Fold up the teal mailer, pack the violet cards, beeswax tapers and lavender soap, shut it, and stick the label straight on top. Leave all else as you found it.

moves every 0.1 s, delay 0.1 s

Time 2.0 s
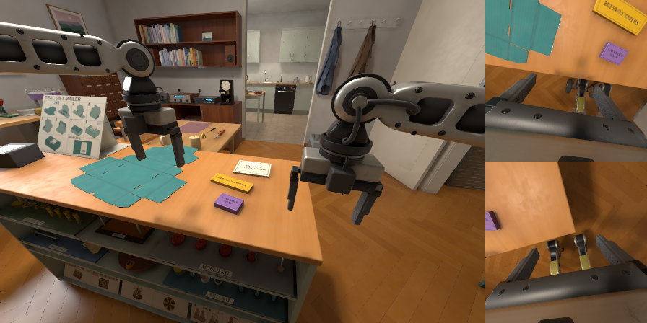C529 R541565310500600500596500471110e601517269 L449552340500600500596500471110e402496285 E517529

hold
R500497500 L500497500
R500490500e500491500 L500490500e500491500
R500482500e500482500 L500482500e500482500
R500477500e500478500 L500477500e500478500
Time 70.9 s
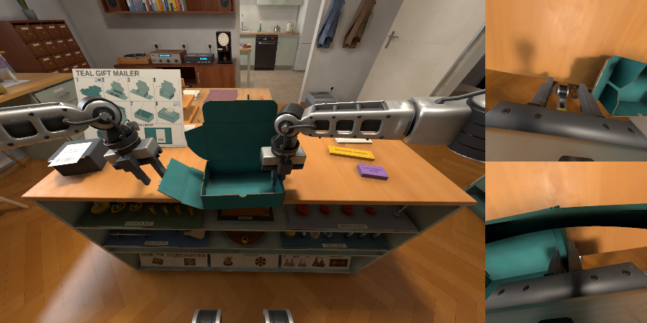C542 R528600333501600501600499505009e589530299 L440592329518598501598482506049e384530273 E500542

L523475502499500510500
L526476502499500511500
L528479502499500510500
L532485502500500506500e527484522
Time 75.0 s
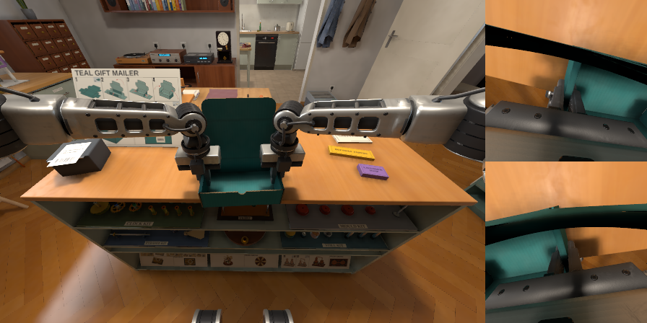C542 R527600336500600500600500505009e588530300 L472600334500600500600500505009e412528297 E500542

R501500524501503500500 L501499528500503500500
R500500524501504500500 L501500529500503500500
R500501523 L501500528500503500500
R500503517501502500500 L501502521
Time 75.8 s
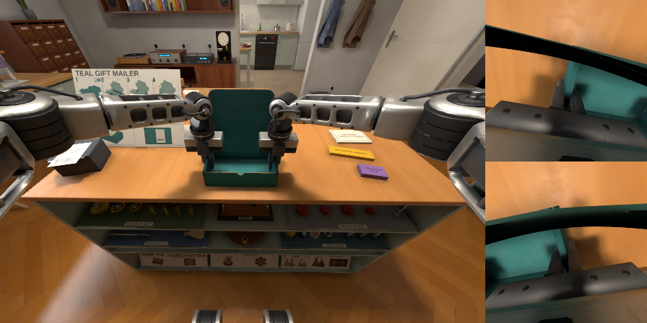C542 R527601351500600500600500498009e579532303 L472601352500600500600500499009e423532302 E500542

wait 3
L501500500
hold
hold
R500501500500500500521 L501500500500500500521
hold
hold
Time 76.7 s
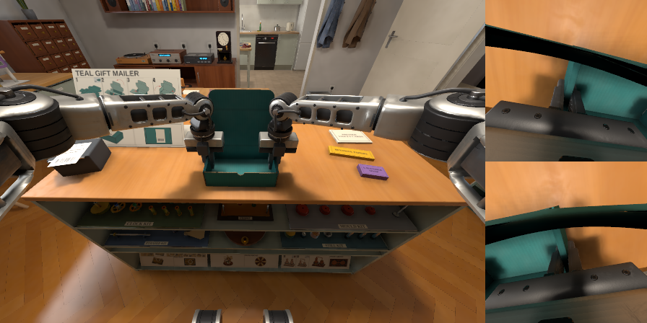C542 R528601351500600500600500498014e580532303 L473601353500600501600500499017e423532302 E500542

R500501499
hold
R500500500
hold
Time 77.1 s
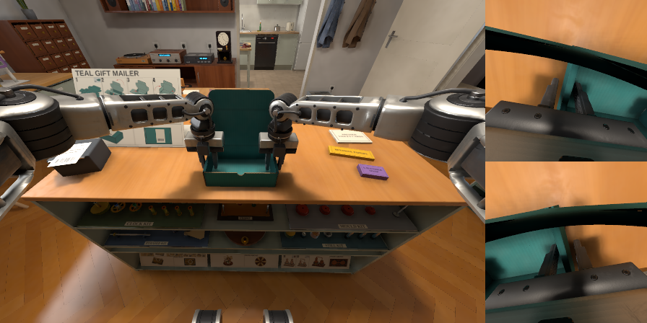C542 R528601351500600500600500498030e580533303 L473601352500600500600500499030e423532302 E500542

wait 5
R500500499
hold
hold
hold
R500482500 L500483500
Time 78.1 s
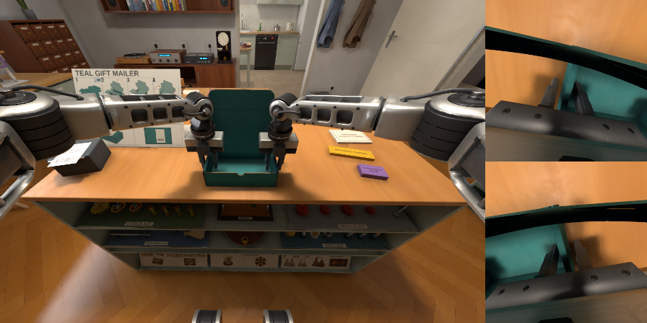C542 R528601351500600500600500498030e580532303 L473601352500600500600500499030e423532302 E500542

R500465500 L500465500
R500458500 L499458499
R500460497 L499460496
R500463482e509477493 L500463482e488477492
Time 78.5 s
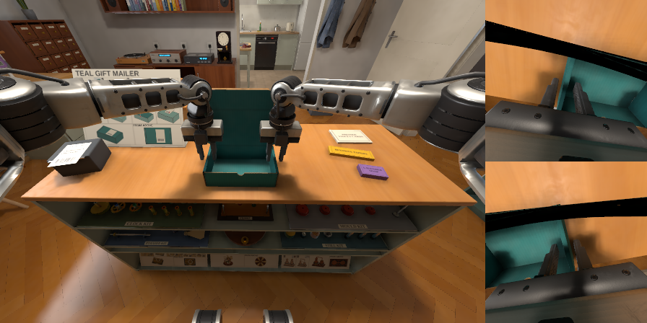C542 R528589351500600501600500498030e581527302 L473589352500600501600500499030e422526302 E500542

R500466465 L500466465e481477488
R500468455 L500469456e477480485
R500472457 L500473457499500500500
R500484473 L500484472
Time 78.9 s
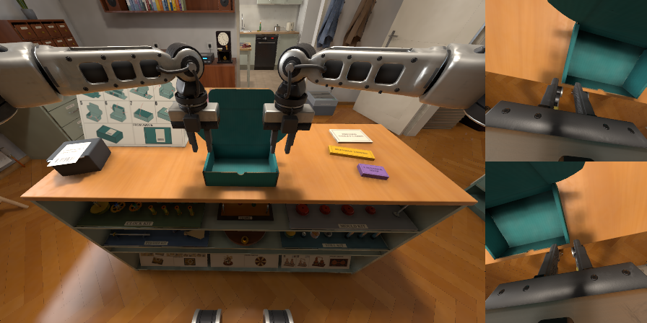C542 R528572338500600501600500498030e588517298 L473573339500600501600500499030e414516297 E500542

hold
L500501500
R500501500
hold
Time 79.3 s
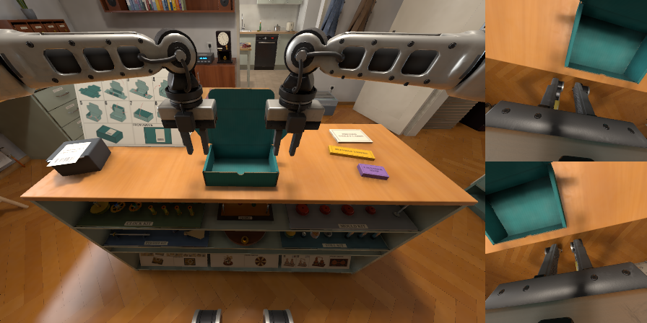C542 R528568331500600501600500498030e591514295 L473568332500600500600500499030e411514294 E500542

B500500503
B501500509
B502500517
B502500524
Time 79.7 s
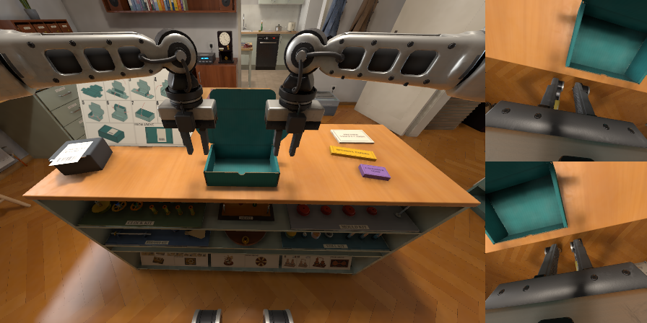C542 R528568331500600500600500498030e591514296 L473569332500600500600500499030e411514294 E500542

L499500500 B502500530
R499500500 B503500536
B504500542
B505500547
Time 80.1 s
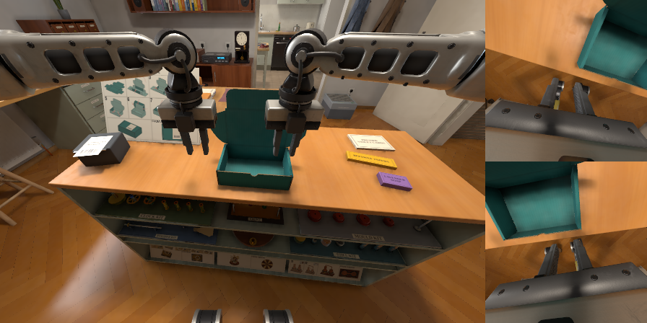C542 R527568331500600500600500498030e590514296 L473569332500600500600500499030e411514294 E500542

B505500553
L499500500 B505501558
R499500500 B505501563
B506500567
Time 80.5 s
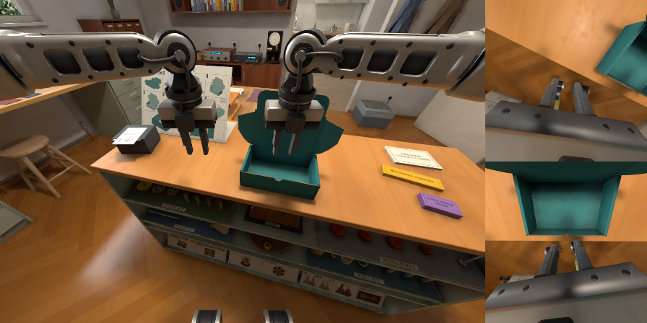C542 R527568331500600500600500498030e590514296 L472569332500600500600500499030e411514294 E500542

B507500571
B507500574
B507501577
B507501579
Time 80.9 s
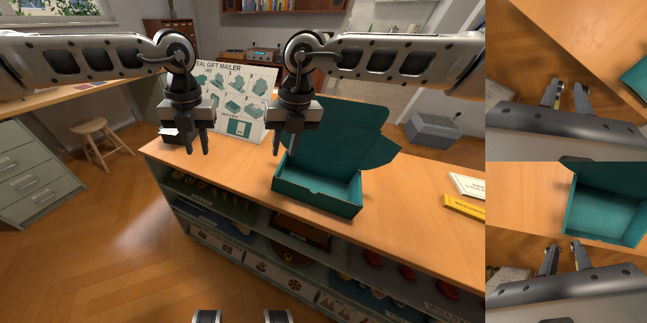C542 R527568331500600500600500498030e590514296 L472569332500600500600500499030e411514294 E500542

B507501580
B507500582
L500500499 B507500583
B507501582
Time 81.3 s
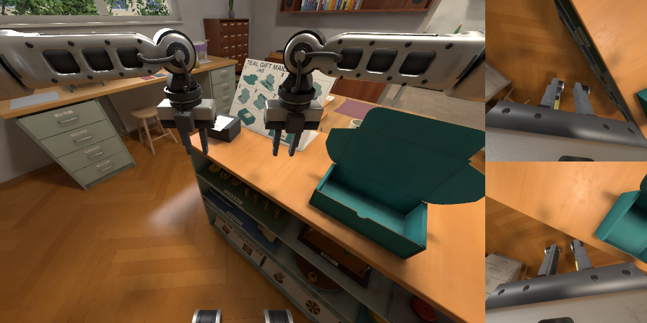C542 R527568331500600500600500498030e590514296 L472569332500600500600500499030e411514294 E500542

B507501581
B508500581
R500500500 B507500579
B507501576
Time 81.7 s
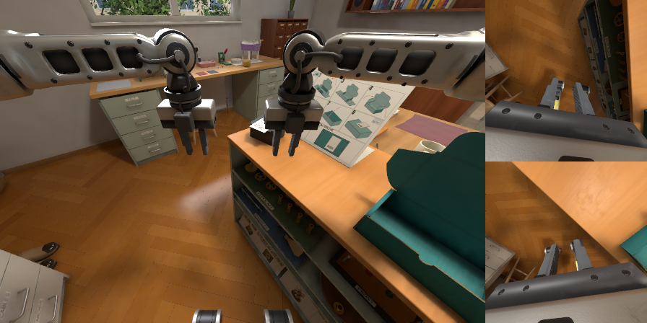C542 R527568331500600500600500498030e590514296 L472569332500600500600500499030e411514294 E500542

B507501574
B506500571
B506500567
B506500562
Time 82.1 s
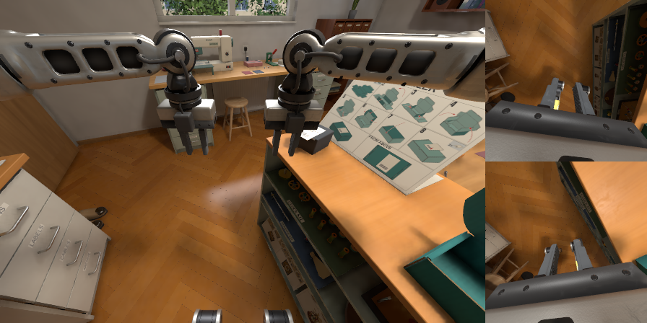C542 R527568331500600500600500498030e590514296 L472569332500600500600500499030e411514294 E500542

B505500558
B504500553
B504501547
R501500500 B504501541
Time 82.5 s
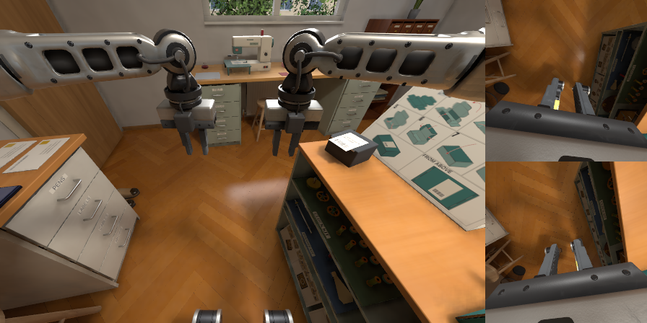C542 R527568331500600500600500498030e590514296 L472569332500600500600500499030e411514294 E500542

L501500501 B504500536
B503500530
B502500523
B501500516
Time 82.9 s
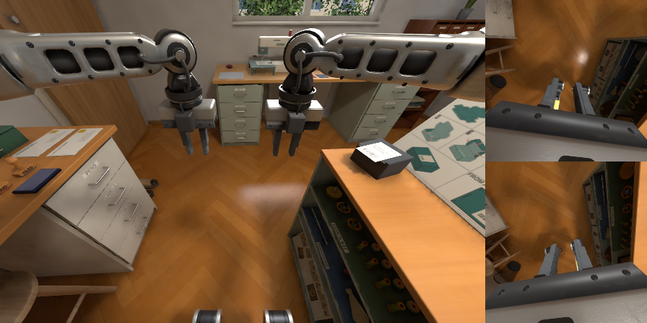C542 R527568331500600500600500498030e590514296 L473569332500600500600500499030e411514294 E500542

R501500499 L501500500 B501500509
B499500503
B493500500
B483500500
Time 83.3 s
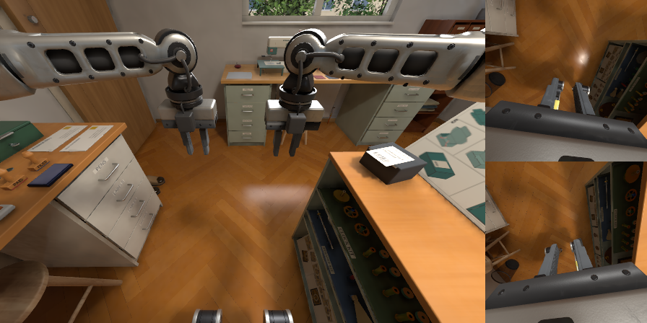C542 R528569331500600500600500498030e591514295 L473569332500600500600500499030e411514294 E500542

B472500500
B462500500
B454500501
B447500501
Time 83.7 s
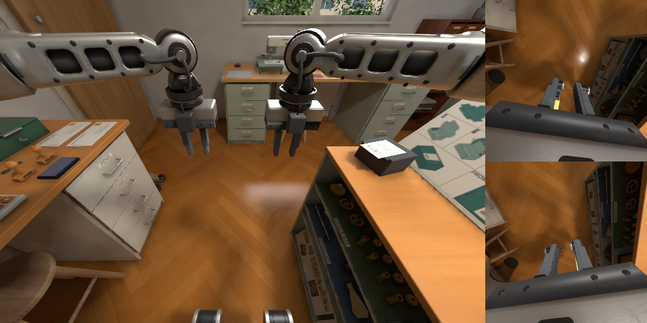C542 R528569331500600500600500498030e591514295 L473569332500600500600500499030e411514294 E500542

B442500500
B438500500
B435500500
B434500501
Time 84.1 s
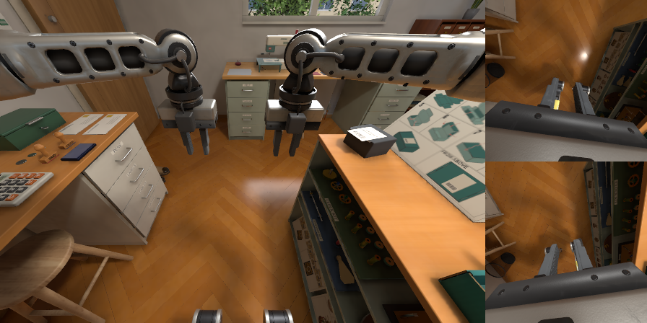C542 R528569331500600500600500498030e591514295 L473569332500600500600500499030e411514294 E500542

B436500501
B439500500
R500500501 B443500500
B449500500
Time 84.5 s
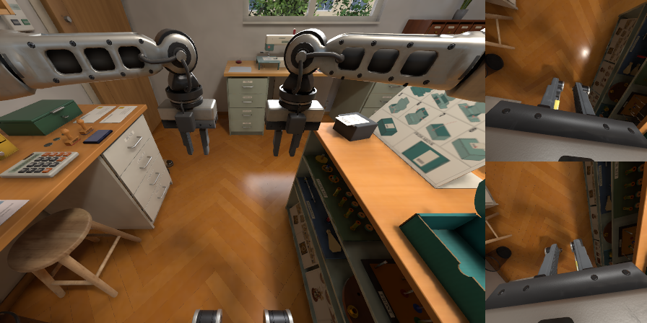C542 R528568331500600500600500498030e591514296 L473569332500600500600500499030e411514294 E500542

B457500500
B466500500
B476500500
B486500500
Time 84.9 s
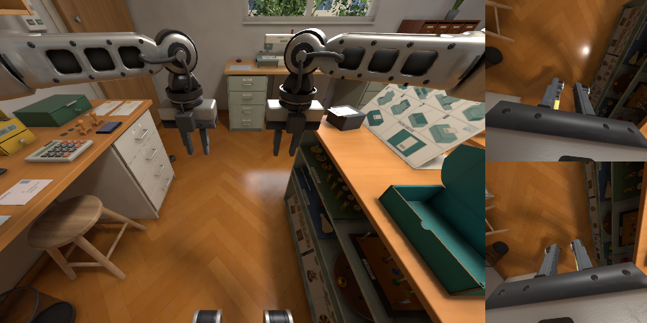C542 R528568331500600501600500498030e591514296 L473568332500600500600500499030e411514295 E500542

hold
B500500494
B501500485
B501500476
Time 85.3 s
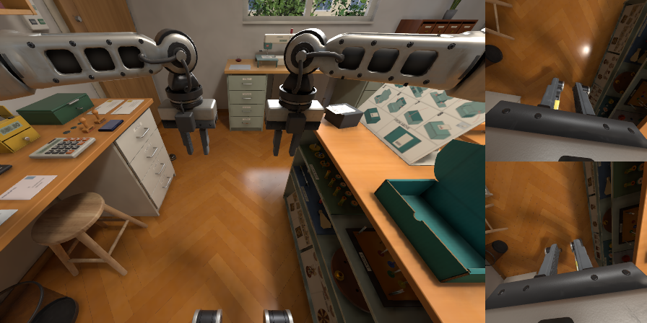C542 R528568331500600500600500498030e591514295 L473569332500600500600500499030e412514294 E500542

R501500499 B501500467
B501500458
R501500500 L501500500 B501499450
B501499444
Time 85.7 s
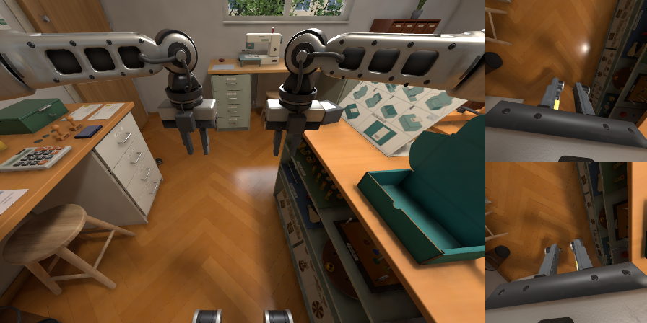C542 R528568331500600500600500498030e591514295 L473569332500600500600500499030e412514294 E500542

R501500500 B502500438
B502500432
B502500428
R501500500 L501500500 B502500424
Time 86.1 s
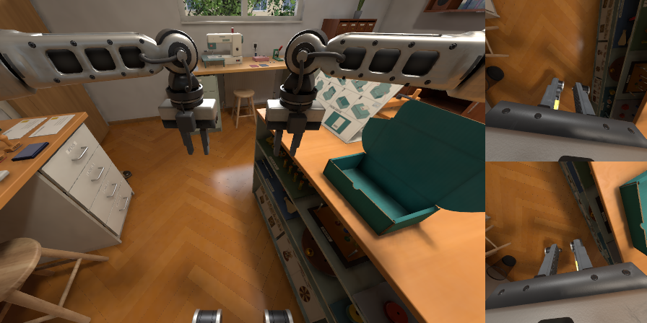C542 R528568331500600500600500498030e591514295 L473569332500600500600500499030e412514294 E500542

B503500422
B503500421
B503500421
B503500422
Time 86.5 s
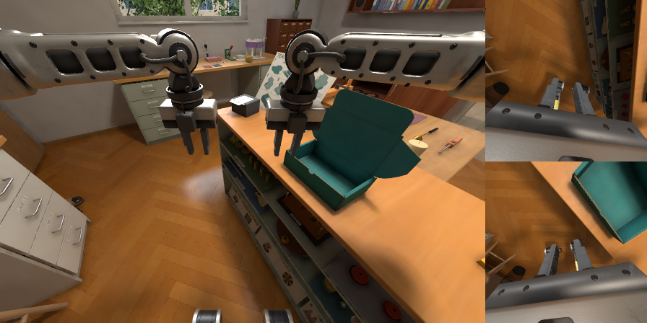C542 R528568331500600500600500498030e591514295 L473569332500600500600500499030e412514294 E500542

B503500424
B502499427
B502499431
B502500436
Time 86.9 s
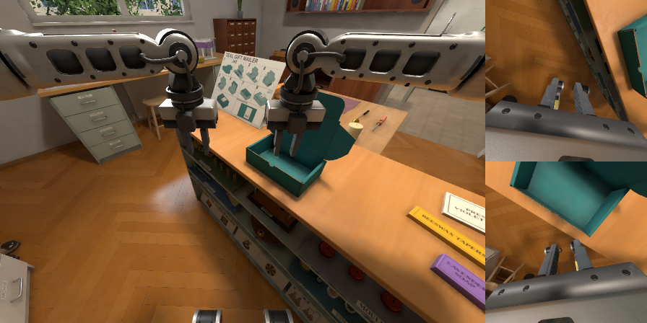C542 R528568331500600500600500498030e591515295 L473569332500600500600500499030e412514294 E500542

B502500442
R499500500 B502500449
B501500456
B501500465
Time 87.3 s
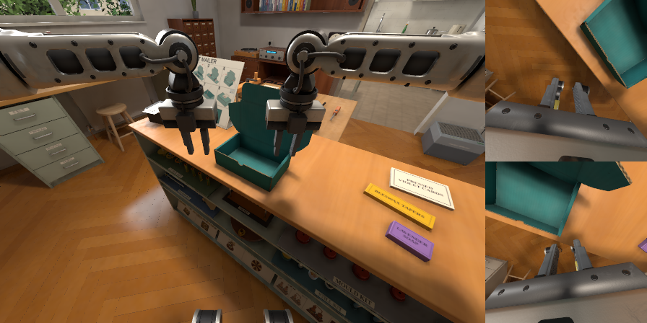C542 R528568331499600500600501498030e591515295 L473569332500600500600500499030e412514294 E500542

R499500500 B501500474
L499500500 B501500483
R499500500 L498500500 B500500491
hold
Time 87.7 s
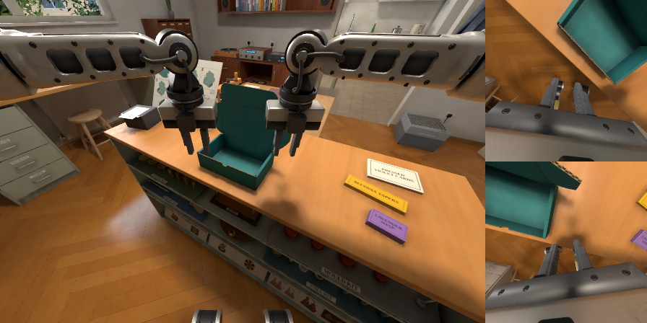C542 R528568331499600500600501498030e591515295 L473569332500600500600500499030e412514294 E500542

hold
hold
hold
R528505505500516500500 L475505497510500500500
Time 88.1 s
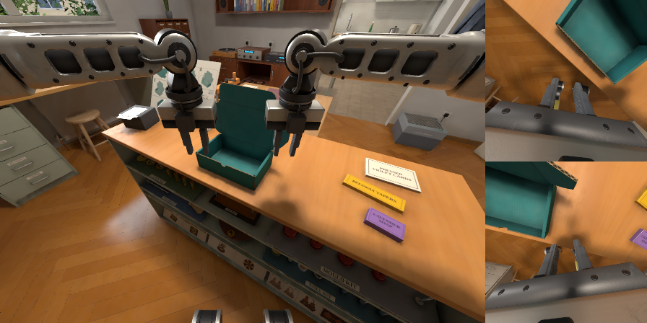C542 R528568331500600500600500498030e591514295 L473569332500600500600500499030e411514294 E500542

R557511510500533500500 L449509494519499500500
R567512510500539500500 L440509491522499500500
R567512511500538500500 L445508492521500500500
R566513512500538500500e529507475 L467505495513500500500
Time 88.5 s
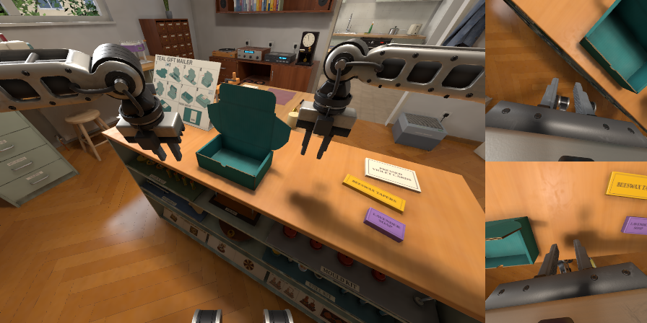C542 R551573335500600500588501453030e603518288 L452572330500596527600500500030e393517281 E500542

R566513512500538500500e524507477 L490502498
R567513512500538500500e520508479
R567513511499538500500e516508482 L500500501
R566512511500538499500
